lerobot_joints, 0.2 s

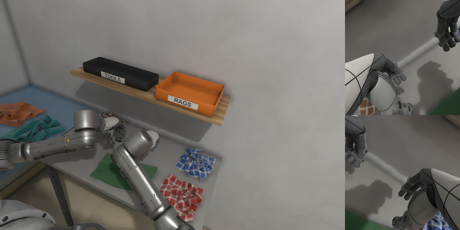R joints 31 26 -47 114 3 -83 60, 631 -78 112, 18 7 -98, 98 5 19, 47, tips 13 20 134, 25 82 135, 6 83 135, -11 83 131. L joints 30 23 -46 114 1 -85 58, 627 75 111, 18 -7 -98, -98 4 -18, 51, tips 13 -17 133, 24 -84 135, 7 -84 135, -11 -85 131. Torso joints 761. Base. Camera 62 -352 752, 78 25 -57, 38 -91 13
{"right_j1.pos": 31.4, "right_j2.pos": 25.9, "right_j3.pos": -47.2, "right_j4.pos": 114.1, "right_j5.pos": 3.2, "right_j6.pos": -83.0, "right_j7.pos": 60.0, "right_grip.pos": 45, "right_thumb_x.pos": 13.5, "right_thumb_y.pos": 19.7, "right_thumb_z.pos": 134.2, "right_index_x.pos": 24.8, "right_index_y.pos": 82.1, "right_index_z.pos": 135.2, "right_middle_x.pos": 6.2, "right_middle_y.pos": 82.7, "right_middle_z.pos": 134.9, "right_ring_x.pos": -11.5, "right_ring_y.pos": 83.1, "right_ring_z.pos": 131.2, "left_j1.pos": 30.1, "left_j2.pos": 23.4, "left_j3.pos": -45.6, "left_j4.pos": 114.1, "left_j5.pos": 1.4, "left_j6.pos": -84.6, "left_j7.pos": 57.8, "left_grip.pos": 49, "left_thumb_x.pos": 13.2, "left_thumb_y.pos": -17.5, "left_thumb_z.pos": 133.5, "left_index_x.pos": 24.4, "left_index_y.pos": -84.1, "left_index_z.pos": 135.4, "left_middle_x.pos": 6.6, "left_middle_y.pos": -84.4, "left_middle_z.pos": 135.0, "left_ring_x.pos": -11.4, "left_ring_y.pos": -85.4, "left_ring_z.pos": 130.9, "t1.pos": 760.8, "forward.pos": 0.0, "left.pos": 0.0, "turn_left.pos": 0.0}

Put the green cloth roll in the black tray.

{"right_j1.pos": 32.2, "right_j2.pos": 25.6, "right_j3.pos": -46.7, "right_j4.pos": 113.8, "right_j5.pos": 2.1, "right_j6.pos": -83.1, "right_j7.pos": 60.4, "right_grip.pos": 45, "right_thumb_x.pos": 13.2, "right_thumb_y.pos": 19.4, "right_thumb_z.pos": 134.2, "right_index_x.pos": 24.8, "right_index_y.pos": 82.0, "right_index_z.pos": 135.2, "right_middle_x.pos": 6.2, "right_middle_y.pos": 82.9, "right_middle_z.pos": 134.8, "right_ring_x.pos": -11.4, "right_ring_y.pos": 83.4, "right_ring_z.pos": 131.0, "left_j1.pos": 31.4, "left_j2.pos": 23.7, "left_j3.pos": -45.2, "left_j4.pos": 113.5, "left_j5.pos": 1.7, "left_j6.pos": -83.5, "left_j7.pos": 56.9, "left_grip.pos": 49, "left_thumb_x.pos": 13.5, "left_thumb_y.pos": -18.0, "left_thumb_z.pos": 133.5, "left_index_x.pos": 24.4, "left_index_y.pos": -83.5, "left_index_z.pos": 135.3, "left_middle_x.pos": 6.5, "left_middle_y.pos": -84.4, "left_middle_z.pos": 134.9, "left_ring_x.pos": -11.4, "left_ring_y.pos": -84.8, "left_ring_z.pos": 131.3, "t1.pos": 760.7, "forward.pos": 0.0, "left.pos": 0.0, "turn_left.pos": 0.0}
